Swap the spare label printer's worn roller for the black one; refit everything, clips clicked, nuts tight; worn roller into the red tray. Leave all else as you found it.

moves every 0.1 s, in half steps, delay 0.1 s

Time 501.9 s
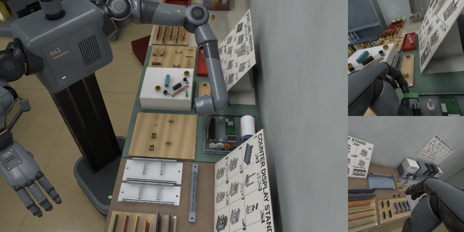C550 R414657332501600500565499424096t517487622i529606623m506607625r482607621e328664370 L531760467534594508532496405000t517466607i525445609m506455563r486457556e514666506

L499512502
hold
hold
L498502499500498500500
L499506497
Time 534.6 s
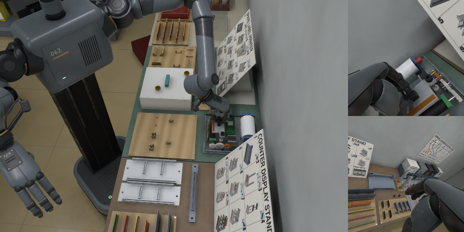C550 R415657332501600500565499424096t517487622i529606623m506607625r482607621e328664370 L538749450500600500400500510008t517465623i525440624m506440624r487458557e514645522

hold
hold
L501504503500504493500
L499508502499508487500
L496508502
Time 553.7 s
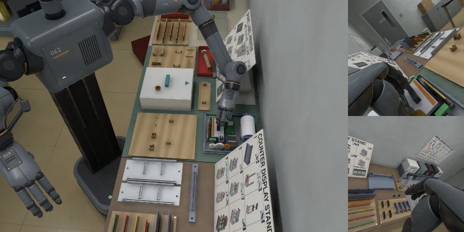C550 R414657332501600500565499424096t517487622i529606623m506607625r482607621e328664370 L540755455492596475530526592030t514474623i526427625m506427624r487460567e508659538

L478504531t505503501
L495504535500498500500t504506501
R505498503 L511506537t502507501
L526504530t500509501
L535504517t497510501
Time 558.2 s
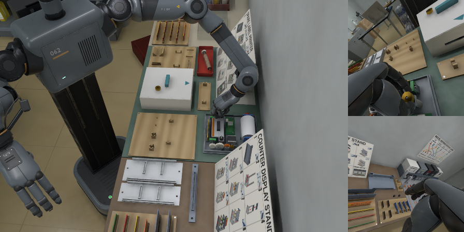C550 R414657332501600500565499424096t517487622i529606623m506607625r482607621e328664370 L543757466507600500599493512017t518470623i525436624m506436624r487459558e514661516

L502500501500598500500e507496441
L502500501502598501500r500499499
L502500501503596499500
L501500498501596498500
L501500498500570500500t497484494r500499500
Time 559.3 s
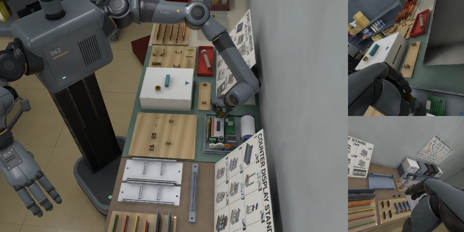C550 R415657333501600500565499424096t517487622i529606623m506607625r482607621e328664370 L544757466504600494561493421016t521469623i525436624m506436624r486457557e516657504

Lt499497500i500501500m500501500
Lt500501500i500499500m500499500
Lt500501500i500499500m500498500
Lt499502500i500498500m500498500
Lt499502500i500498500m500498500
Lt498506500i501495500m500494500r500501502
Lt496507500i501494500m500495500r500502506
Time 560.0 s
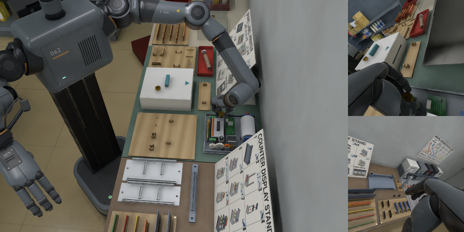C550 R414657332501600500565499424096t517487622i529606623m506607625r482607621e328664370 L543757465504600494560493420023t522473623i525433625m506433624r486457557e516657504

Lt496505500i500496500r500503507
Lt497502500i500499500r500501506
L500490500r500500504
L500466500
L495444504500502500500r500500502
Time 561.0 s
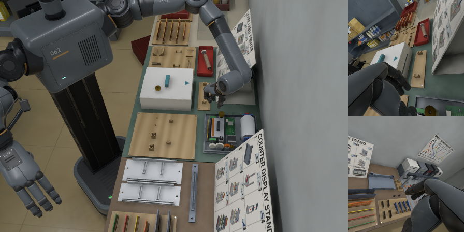C550 R414657332501600500565499424096t517487622i529606623m506607625r482607621e328664370 L530743473504600494548493413033t517478623i526428625m506429624r487460567e514643520

L386500562501534503500e482470554
L386498562501534503500
L386498562502534501500
L386500562502532501500
L387500561502532501500
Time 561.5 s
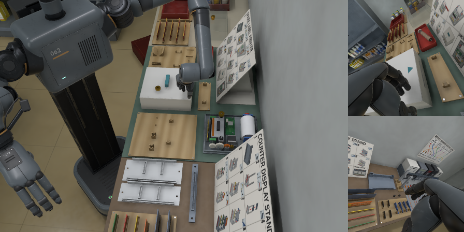C550 R414657332501600500565499424096t517487622i529606623m506607625r482607621e328664370 L500742490502600493518492402033t517478623i526428625m506429624r487460567e509638533

L387500561502532501500
L395498556502530501500
L418498545501524503500e502508497
L442498531501516503500e506506492
L471500517502508501500e506504487
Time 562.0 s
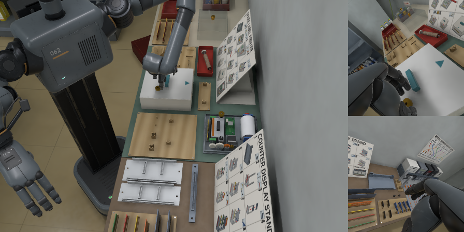C550 R414657333501600500565499424096t517487622i529606623m506607625r482607621e328664370 L473742504499600492492492401033t517478623i526428625m506429624r487460567e509639535

L491500506e503502495
L500500500500500500500
hold
hold
hold
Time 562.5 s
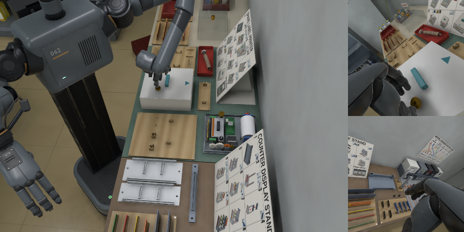C550 R414657333501600500565499424096t517487622i529606623m506607625r482607621e328664370 L471742505499600493490493401033t517478623i526428625m506429624r487460567e509639535

Le505492486
Le508484474
Le509480470
Le508478467
L498500499e510478458
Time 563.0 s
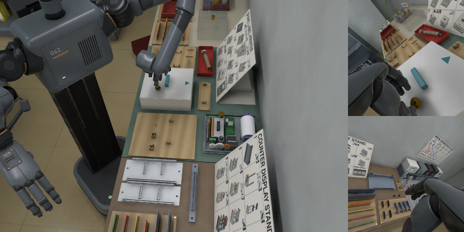C550 R414657332501600500565499424096t517487622i529606623m506607625r482607621e328664370 L471742505499600493490493401033t517478623i526428625m506429624r487460567e511636528

Le509476455
Le506478456
Le504482469
hold
L502500501
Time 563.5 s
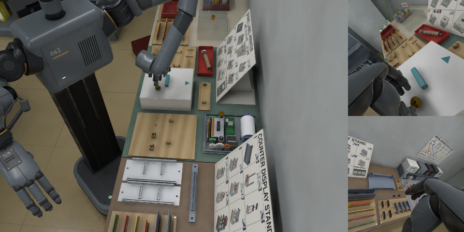C550 R414657332501600500565499424096t517487622i529606623m506607625r482607621e328664370 L471742505499600493490493401033t517478623i526428625m506429624r487460567e512631519

hold
hold
L498524499t500501500i500499500m500499500e509522480
L498546499e514544469
L498548499e512550479
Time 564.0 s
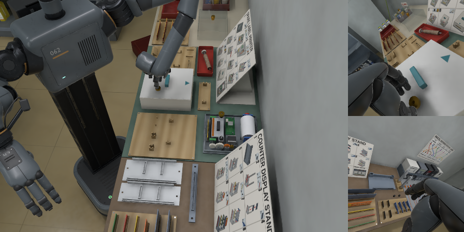C550 R414657333501600500565499424096t517487622i529606623m506607625r482607621e328664370 L471747505499600493490493401034t517479623i526428625m506428624r487460567e514635516

L500536500e507538497
L499520502e502524501
hold
hold
hold
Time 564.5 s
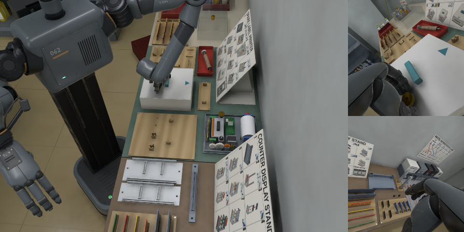C550 R414657333501600500565499424096t517487622i529606623m506607625r482607621e328664370 L471752505500600493490493401034t517479623i526428624m506428624r487460567e515641515

Lt500498500i500501500m500502500
Lt500495500i500504500m500504500
Lm500504500
Lt500496500m500504500
Lt500497500i500504500m500504500
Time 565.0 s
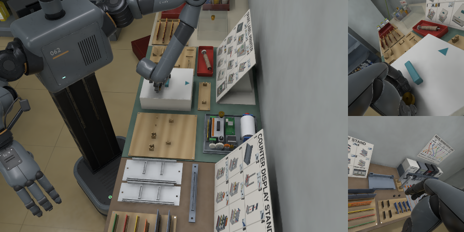C550 R414657333501600500565499424096t517487622i529606623m506607625r482607621e328664370 L471752506500600494490494401026t517474623i526431624m506432624r487460567e515641515

Lt500497500m500504500
Lt500497500i500504500m500505500
Lt500497500i500504500m500505500
Lt500502500m500499500
Li500504500m500499500
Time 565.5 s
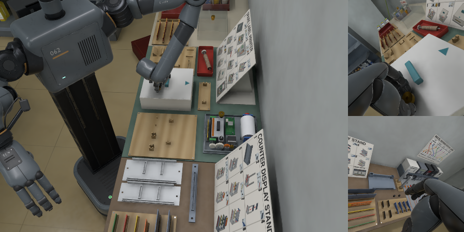C550 R414657333501600500565499424096t517487622i529606623m506607625r482607621e328664370 L471752506500600494490494401021t517473624i525434625m506437625r487460567e515641516

Lt500496499i500501500m500503499
Lt501488497i500504499m500507498r500500498
Lt501481495i499508498m500510497r500500497
Lt501481494i499510497m500509496
L501500498t501483495m500509496r500500497
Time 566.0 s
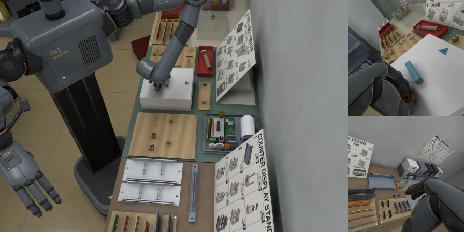C550 R414657332501600500565499424096t517487622i529606623m506607625r482607621e328664370 L471752505500600494490494401017t517470623i525434624m506438625r487459564e515641516

L502478497m500510496r500500497e491490538
L508456491500496500500t502483495r500500497e483482571
L537460465500478500500r500500497e481480567
L564480435500458500500e490484525
L585494413500448500500m500509496r500499497
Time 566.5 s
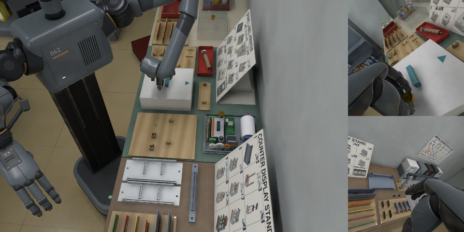C550 R414656333501600499565499424096t517487622i529606623m506607625r482607621e328664370 L478745498501600493506493400017t517470623i525435624m506438624r487459560e512637526

L593500404500444500500
L593500404500440500500
L592500406498436499500r500499499
L591500407498432499500
L591500407498428499500e510518454
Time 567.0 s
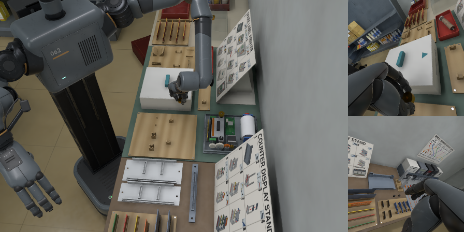C550 R414657332501600500565499424096t517487622i529606623m506607625r482607621e328664370 L502745473504600495559494419017t517470623i525435624m506438624r487458557e514640517

L594500407498420499500
L591500407497414498500
L590502409499406497500
L585502415499402497500
L577502424499394497500
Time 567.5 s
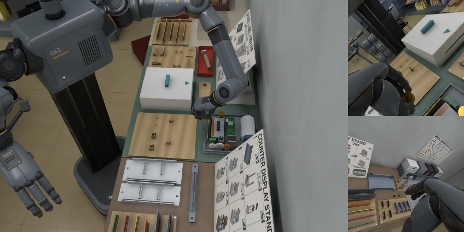C550 R414657332501600500565499424096t517487622i529606623m506607625r482607621e328664370 L527745448506600500599494488017t517470623i525435624m506438624r486458557e516649506

L566502433499390497500
L552504449499390497500e500508517
L538508463498400499500e499500529
L522526479498430499500e498504520
L507544493499466497500e499518504
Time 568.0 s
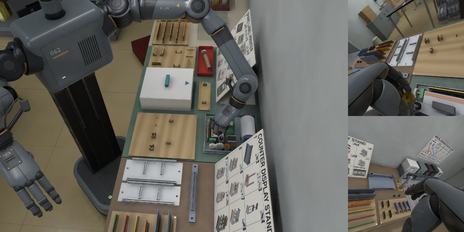C550 R414657333501600500565499424096t517487622i529606623m506607625r482607621e328664370 L539747435504600505571493570017t517470623i525435624m506438624r486458557e516653508

L500536500
L499514502498498499500
hold
hold
hold
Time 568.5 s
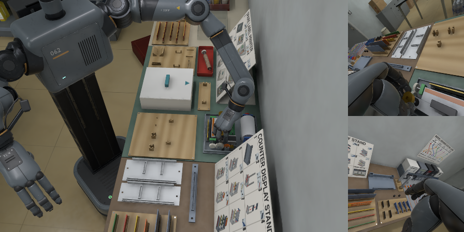C550 R414657332501600500565499424096t517487622i529606623m506607625r482607621e328664370 L540751435505600505568493573017t517470623i525435624m506438624r486458557e516655509

L500500500
L501504498
L501508498
L501508498
hold
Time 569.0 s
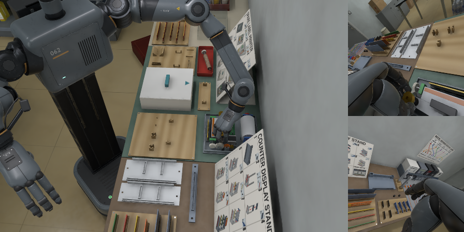C550 R414657332501600500565499424096t517487622i529606623m506607625r482607621e328664370 L540753435505600505568493573017t517470623i525435624m506438624r486458557e516656508

L500504500
L500508500
L498510499
L500512500
L500508500
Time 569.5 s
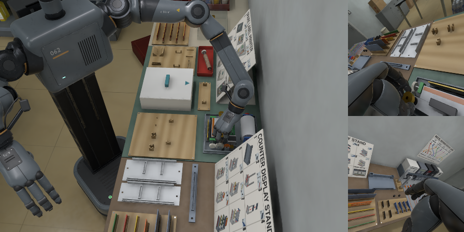C550 R414657332501600500565499424096t517487622i529606623m506607625r482607621e328664370 L540755434505600505568493573017t517470623i525435624m506438624r486458557e516658507

L500504500
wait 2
Lt501491498i500504499m500504498
Lt500499500i500501500m500501500
Lt500501500i500499500m500499500
Lt500501500i500498500m500498500
Lt500501500i500498500m500498500
L500500500502500501500t500502500i500497500m500497500
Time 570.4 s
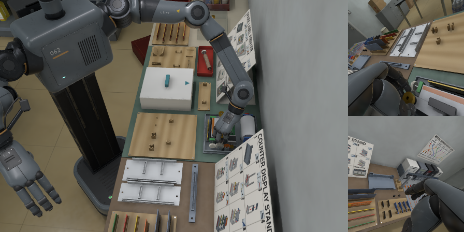C550 R414657332501600500565499424096t517487622i529606623m506607625r482607621e328664370 L540755434505600505568493573022t517473624i525433624m506436624r486458557e516658507

Lt500506500i501494500m500491500r500501504
Li500495500r500501505
Lr500501505
Lr500501505
L497500498489500509500r500501504
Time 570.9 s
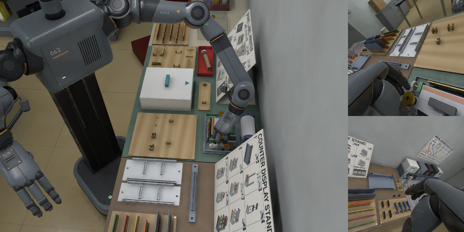C550 R414657332501600500565499424096t517487622i529606623m506607625r482607621e328664370 L540755434504600505568493573035t517479624i526427624m506428624r487459563e516658506

L493498495472500527500r500501503
L498500489468498529500r500500502
L504502476481498516500
L499500466494500505500
L488500460
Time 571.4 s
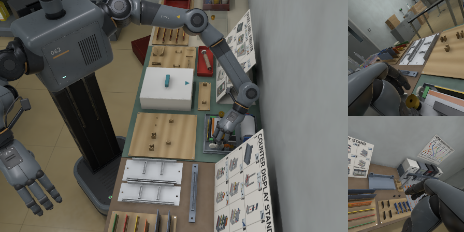C550 R415656333501600499565499424096t517487622i529606623m506607625r482607621e328664370 L539755430488599488566517573040t517484624i526427624m506427624r487460567e514667505

L477500467t499494499
L466500482t501492499
L464498499t502492499
L465498515t504493500
L476502527
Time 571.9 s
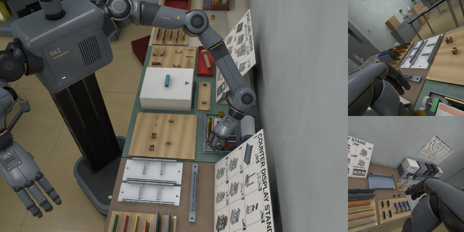C550 R414657332501600500565499424096t517487622i529606623m506607625r482607621e328664370 L532755426488599488567517572031t514475623i526427624m506427624r487460567e514665507

L491502535t504500501
R502500501 L508502535t502503501
R504500501 L521502529t501506501
L531504519t500509501
R503500499 L538504505t498511501
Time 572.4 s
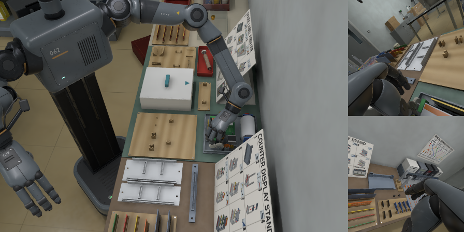C550 R414657333501600500565499424096t517487622i529606623m506607625r482607621e328664370 L533755433488598488567517572027t522471623i526427624m506427624r487460567e514664511

R501500498 L536502486t495512501
L531502473t492511501
L517500461t492506500
R501504496 L494502459t492499500
L477500467t495496499
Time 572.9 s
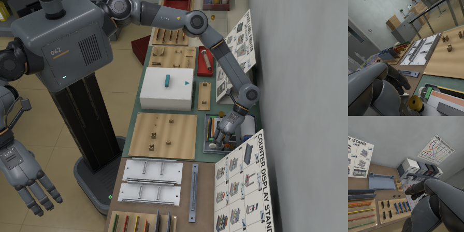C550 R415657332500600500565499424096t517487622i529606623m506607625r482607621e328664370 L539756427488598488566517573043t515487624i526427624m506427624r487460567e514668504

R494498501 L468498483t497494500
L467496502t500494500
R502498504 L471498517t503494500
L479502527t506495500
L489504536t507499500
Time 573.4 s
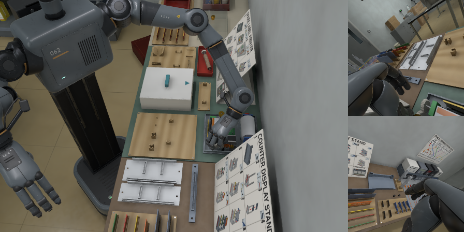C550 R414657332501600500565499424096t517487622i529606623m506607625r482607621e328664370 L531755427488599487567517572031t512475623i526427624m506427624r487460567e514665508

L506504541t506503501
L522504535t505506501
L534504521t502508501
L541504504t499510501
L536502486t496510501
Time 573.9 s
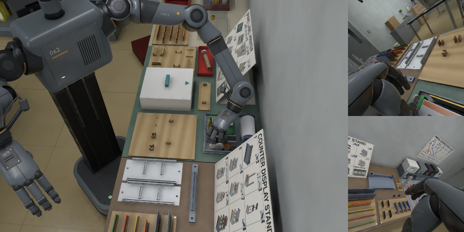C550 R414657333501600500565499424096t517487622i529606623m506607625r482607621e328664370 L535756434488598488567517573032t524476623i526427624m506427624r487460567e514666511

L528500471t493508501
L512500462t493503500
R497502498 L493500461t494498500
R494500498 L478498468t496494500e503492482
L468498483t499492500e503486502
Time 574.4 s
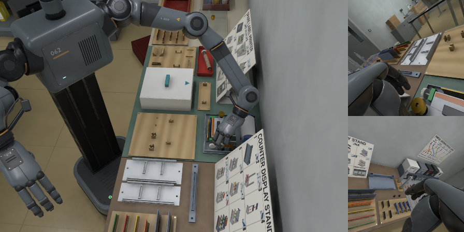C550 R415657332501600500565499424096t517487622i529606623m506607625r482607621e328664370 L537756426488599488567517573042t513486624i526427624m506427624r487460567e514667503

L468498500t501493500
R503498502 L469500517t503493499
R503498502 L480502530t505495499
L491504538t505498500
R501500503 L508504537t505502501
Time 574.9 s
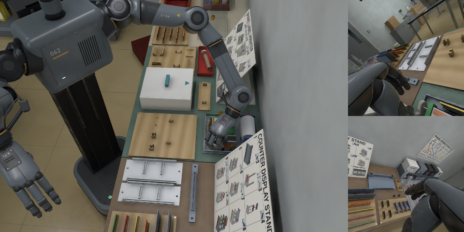C550 R414657332501600500565499424096t517487622i529606623m506607625r482607621e328664370 L531755429488599488567517572029t515473622i526427624m506427624r487460567e515664509

L522502532t504505501
L532502520t502508501
L540504506t499511501
R501500498 L536504498510500490500t496512502
L529506501529500472500t493511501
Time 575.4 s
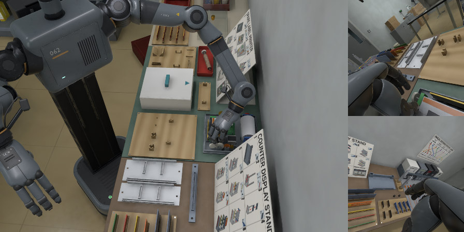C550 R414657333501600499565499424096t517487622i529606623m506607625r482607621e328664370 L537756434490599490567513573035t523479623i526427624m506428624r487460567e514664509

L516504501533500470500t492506500
L506500502520500482500t496500500
Lt499496500
L499498504
R502498504
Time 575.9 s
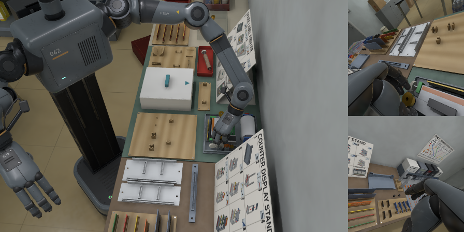C550 R414657332501600500565499424096t517487622i529606623m506607625r482607621e328664370 L539756435505600506567492573037t516481624i526427624m506427624r487460567e515659507

L500498500488500511500
L496496495469500527500
L498498489465500529500
L504498476479500517500
L501500467
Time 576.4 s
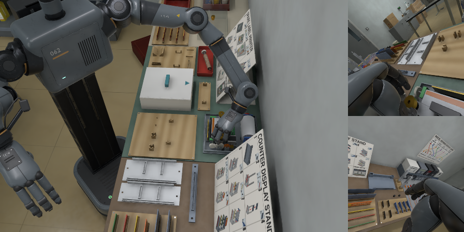C550 R415657333501600500565499424096t517487622i529606623m506607625r482607621e328664370 L539756432488598487567518573039t517483624i526427624m506427624r487460567e514667507

L490500462t500496499
L477500470t500494499
L466500482t501492499
L462500498t503491499
L465500515t505492500
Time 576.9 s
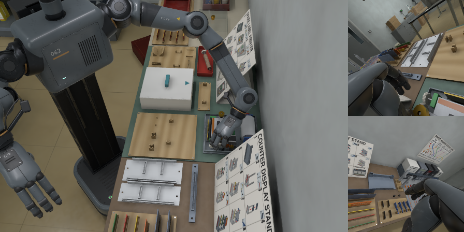C550 R414657332501600500565499424096t517487622i529606623m506607625r482607621e328664370 L534755425488598486567518572034t513479623i526427624m506427624r487460567e514667506

L475502529t506496500
L492502536t505500501
R503500502 L508502535t503503501
R504500501 L521502529t501505501
L530502516t499506501
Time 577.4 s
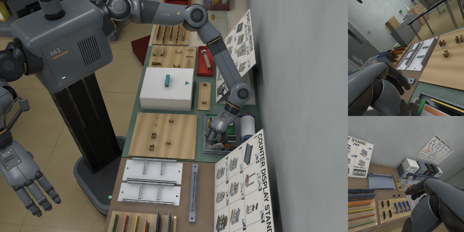C550 R414657333501600500565499424096t517487622i529606623m506607625r482607621e328664370 L532756433488598486567518572029t521473623i526427624m506427624r487460567e514665512

R498500499 L534502499t497507501
L530500484t495507500
L525500471t493507500
L513500463t492502500
R501502496 L494500459t494498500e500502468
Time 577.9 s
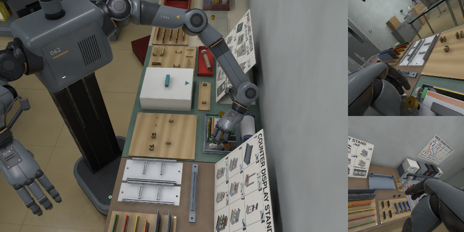C550 R415657333501600500565499424096t517487622i529606623m506607625r482607621e328664370 L539756430488598487566518573042t517486624i526427624m506427624r487460567e514668506

L478500465t496495499
L466498482t499493499
L466498501t501493499
R501498503 L468498514t504493500
L476500527t507495500
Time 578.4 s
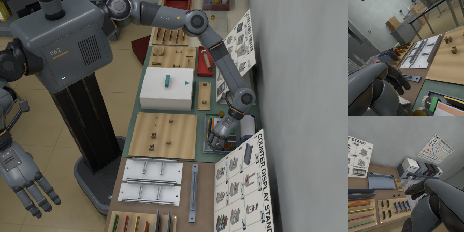C550 R414657332501600500565499424096t517487622i529606623m506607625r482607621e328664370 L532756426488598486567518572033t511477622i526427624m506427624r487460567e514666507

R501498503 L491502538t507499501
R502500504 L507504539t506503501
R503500502 L522504532t504506502
L531504519t502509502
L537504503t499510502
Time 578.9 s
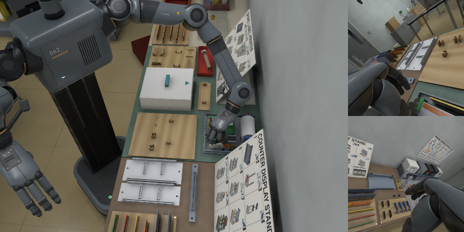C550 R414657333501600500565499424096t517487622i529606623m506607625r482607621e328664370 L534756434488598486567518572029t522473623i526427624m506427624r487460567e514665512

R501500498 L532504496511500491500t497510501
L524504500529500472500t494508500
L512502504533500470500t495504499
R496500499 L502498504518502481500t498498499
Lt499496499
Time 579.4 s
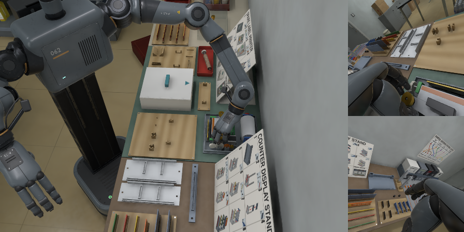C550 R414657332501600500565499424096t517487622i529606623m506607625r482607621e328664370 L539757435505600504568494573039t517483624i526427624m506427624r487460567e515659507

L501500503500500500500t500496500
R503500502
Lt500496500i500504500m500504500
Lt500496500
Lt500496500i500504500m500504500
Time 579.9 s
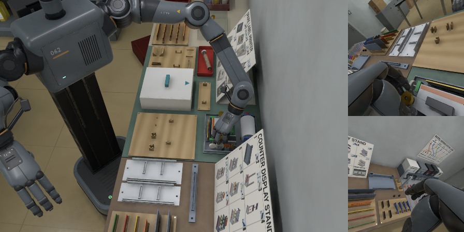C550 R415657332501600500565499424096t517487622i529606623m506607625r482607621e328664370 L540757435505600504568494573030t517477623i526430624m506430624r487460567e515659507

Lt500496500i500504500m500504500
Lt500496500i500504500m500504500
Lt500496500i500504500m500504500
Lt500496500i500504500m500502500
Lt500499500i500504500m500499500
Li500500499m500501500
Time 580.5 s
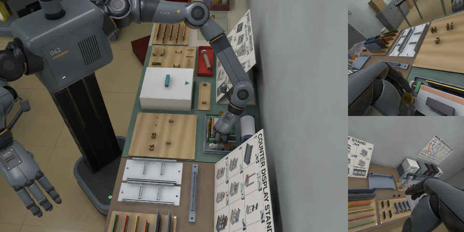C550 R414657332501600500565499424096t517487622i529606623m506607625r482607621e328664370 L539757435505600504568494573021t517473624i525436625m506434625r487460567e515659507

Lt501492498i500503499m500505499r500500499
Lt501486496i500505498m500507497r500500497
Lt501488497m500506498
L502500501500524500500t501488497i500506499m500506498r500500497
L502500501502568501500t501488497r500500497
L503502499503600499500m500507497r500500497
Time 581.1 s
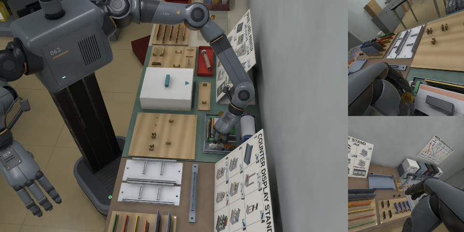C550 R414657333501600500565499424096t517487622i529606623m506607625r482607621e328664370 L540757435505600503583494556018t517470623i525436624m506435625r487460562e515661502

L503502499503608499500t501487496i499507498m500508497r500500497
L503500499503612499500t501485496i499508498r500500497
L502500501501612498500t500483494i499509497m500509496
L502500501500612500500r500499498
L501500498502612501500r500499498
